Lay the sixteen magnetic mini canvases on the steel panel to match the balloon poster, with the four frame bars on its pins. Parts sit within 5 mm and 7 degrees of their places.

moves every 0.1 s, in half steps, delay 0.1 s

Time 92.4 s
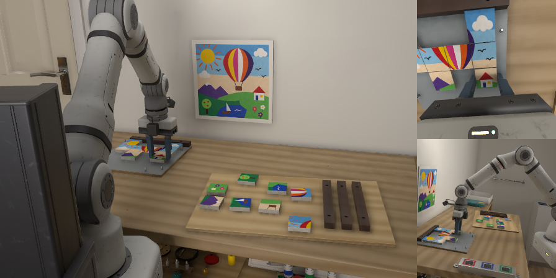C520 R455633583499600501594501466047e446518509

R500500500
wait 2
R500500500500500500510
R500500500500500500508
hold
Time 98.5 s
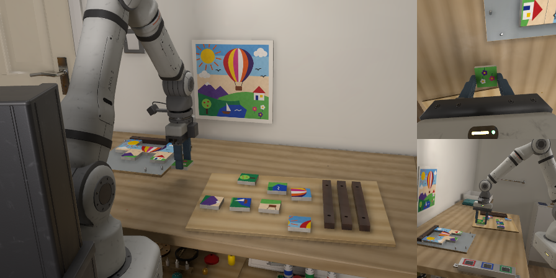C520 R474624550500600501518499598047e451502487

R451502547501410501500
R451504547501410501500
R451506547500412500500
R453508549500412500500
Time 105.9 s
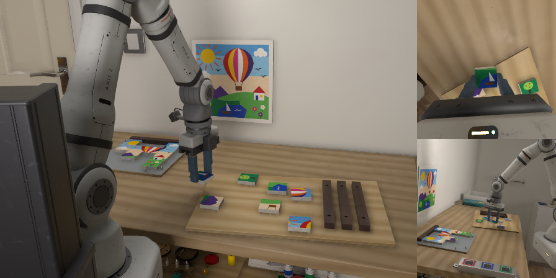C520 R484624529501600501569499572047e455497474

R412498578501552501500
R412500578500552503500
R412500578500550503500
R412502578500550500500
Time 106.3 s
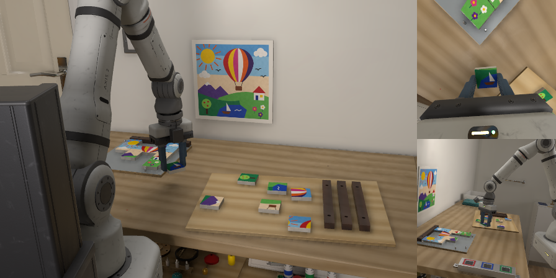C520 R467624544500600500589500545047e449498480

R412504578500552500500
R412506578501552501500
R413508580501552501500
R412508578501552501500
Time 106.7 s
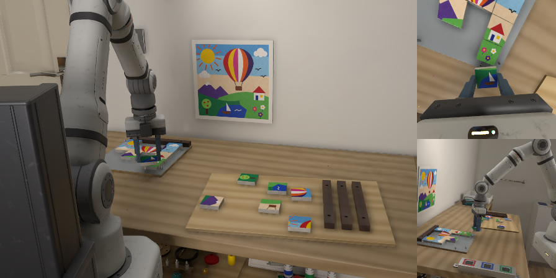C520 R445625563500600500600500503047e440505493

R418508573501548501500
R428508563501542501500
R444508549501532501500
R462508535501522501500
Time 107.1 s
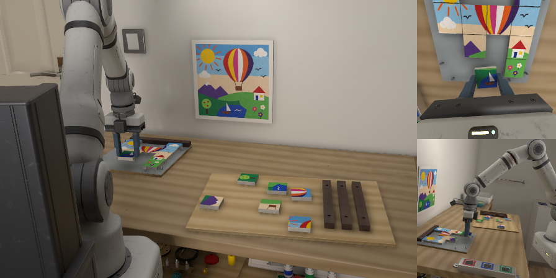C520 R429627576499600500596501472047e433511503

R478506520500514500500
R491502508
hold
hold
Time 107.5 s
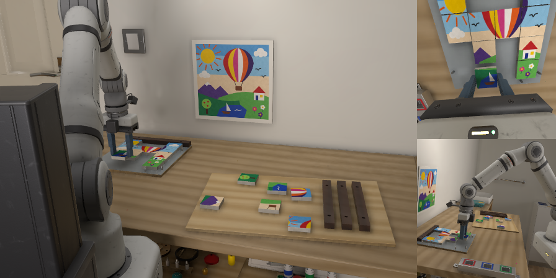C520 R426627579499600500594501466047e431513505

hold
R501510501
R503520503
R501524504
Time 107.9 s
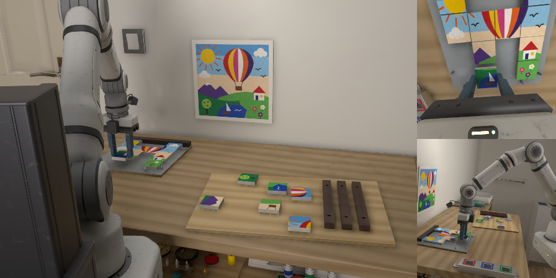C520 R427629579499600500594501466047e431514506

R500520503
R500514500
R500510500
R500506500
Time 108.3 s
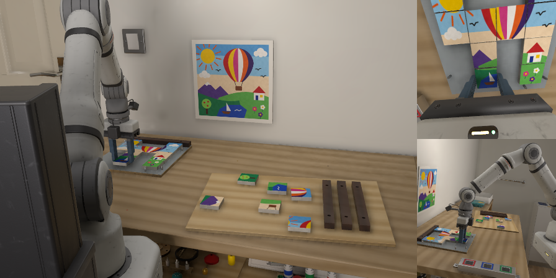C520 R427633580499600500594501466047e431516507

hold
hold
R500500500500502500510
R500500500500502500508
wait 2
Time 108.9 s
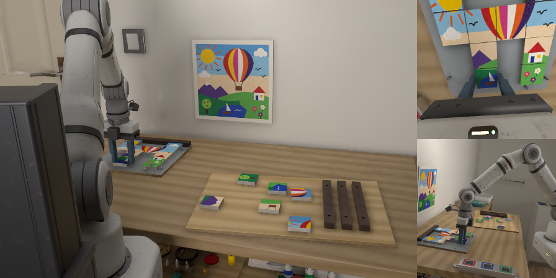C520 R427633580499600500594501466055e431516508

R501492499
R501476499
R507466496
R522464491500498500500
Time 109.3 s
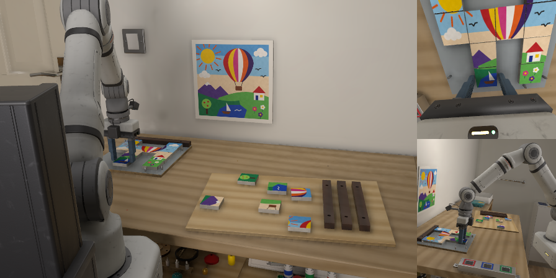C520 R427630580499600500594501466055e432514506

R543470479
R564476469500498500500
R584482458500496500500
R601484451
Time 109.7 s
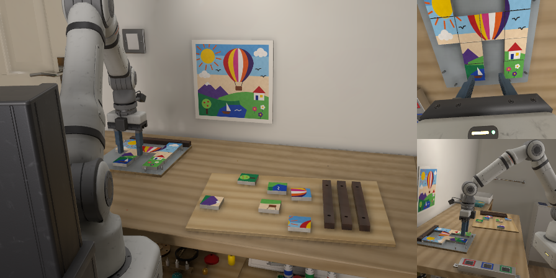C520 R438624575499600501594501467055e438509499

R613488445500496500500
R616490443
R614494444500496500500
R614496444499496499500
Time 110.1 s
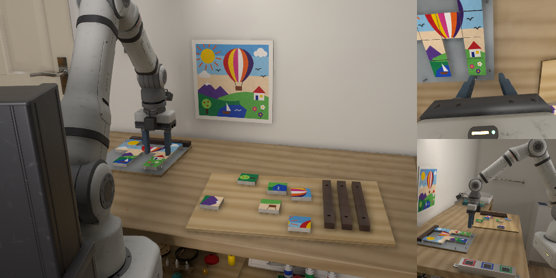C520 R462622563499600501595502470055e449504491

R616498446499496499500
R614498444499496499500
R614500444500496497500
R616502446500496497500
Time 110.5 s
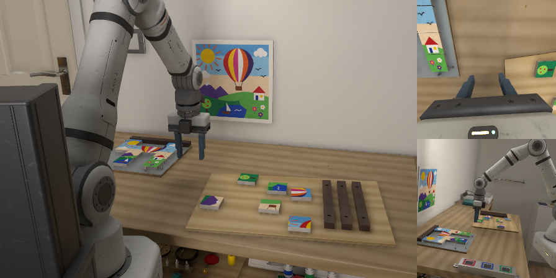C520 R488621551499600501596501473055e459503485

R616504446500496500500
R614504447500496500500
R613504445499496499500
R614508444499496499500
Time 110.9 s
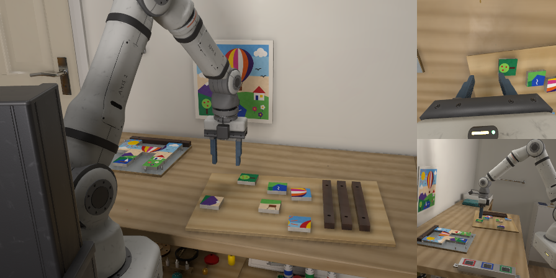C520 R510622541499600501597501475055e468504482

R608510449
R593508456499498499500
R572506466
R551508475500498500500
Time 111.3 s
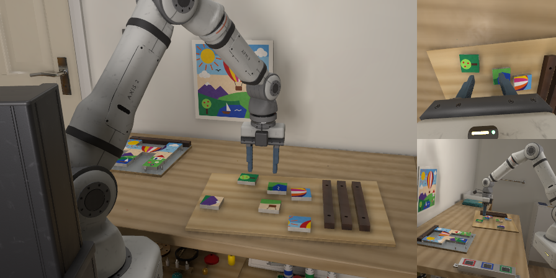C520 R535624529499600501598501478055e482509479

R530506486501498499500
hold
hold
hold
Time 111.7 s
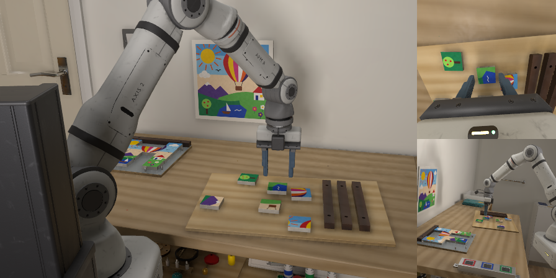C520 R540625526500600501598500479055e484510478

R500500500
R500514500
R500538500
R499544501
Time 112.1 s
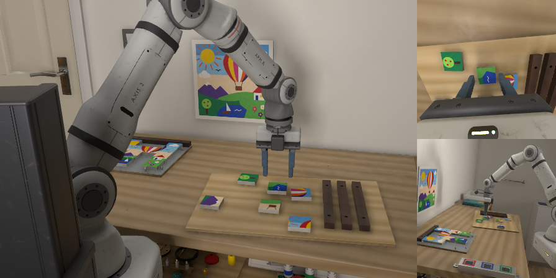C520 R540626526500600501598500479055e484511479

R499532501
R500516500
hold
hold
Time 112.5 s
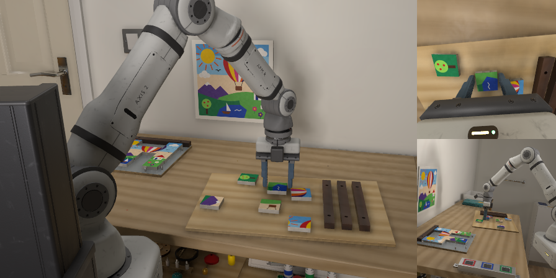C520 R540633526500600501598500479055e487514481

hold
R500500500500500500488
hold
hold
hold
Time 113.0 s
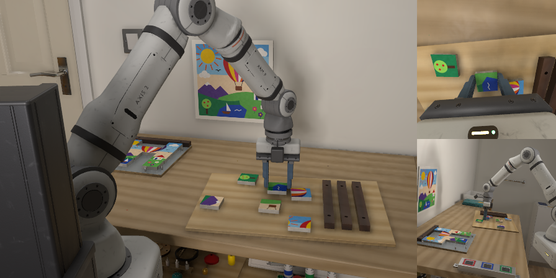C520 R540633526500600501598500479048e487514481

R500492500
R500476500
R491468502500504500494
R478472509500510500500
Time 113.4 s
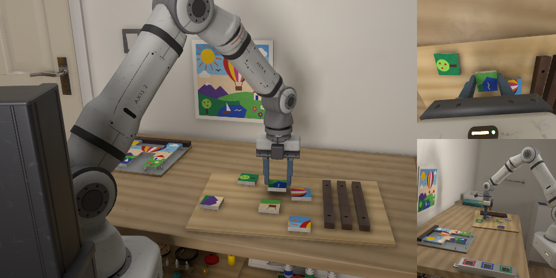C520 R540629527500600501597500478047e485512480

R459480521499520501500
R438484533499530501500
R416486542500540500500
R399488549500550500500
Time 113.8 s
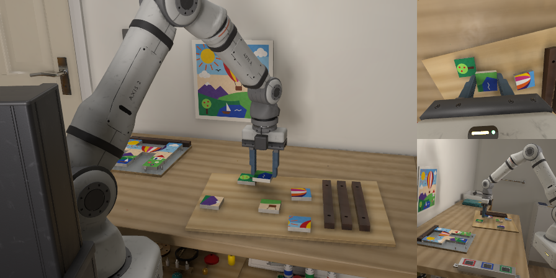C520 R527626533500600501590500457047e477508481

R390490555500556500500
R389492556500556500500
R387494555501556501500
R389496556501556501500
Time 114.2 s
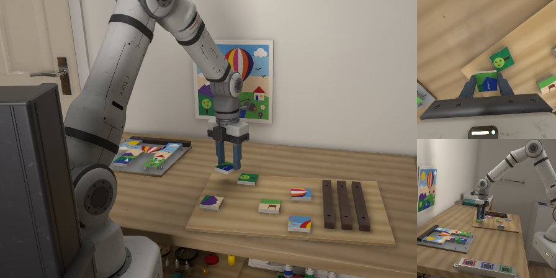C520 R502624545500600501565500424047e465505485

R387498557501556501500
R387500557501556501500
R389502556501558501500
R389504556501558501500
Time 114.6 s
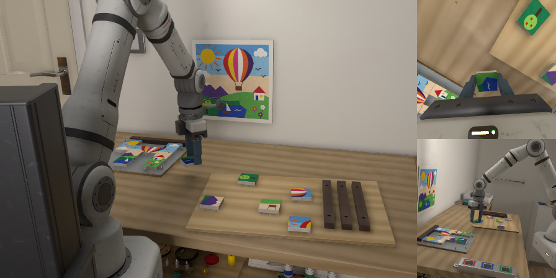C520 R477624557500600501528501404047e454505490

R389506556500556500500
R387508557500556500500
R394508553501554501500
R409508546501546501500
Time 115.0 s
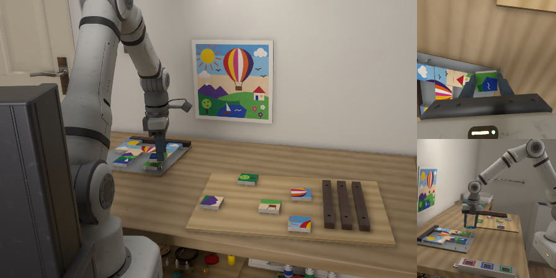C520 R453626569500600501487501401047e443508498

R431508534501536501500
R452508525501526501500
R471506516501516501500
hold
